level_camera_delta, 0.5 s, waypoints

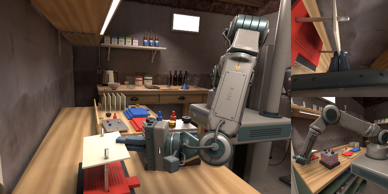R -54 199 448, -95 9 31, -11 -99 -3, 3. Base. Camera 1180, 1 17 99, 100 -4 0

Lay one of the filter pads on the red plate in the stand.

R500550500502500493497 B500500500
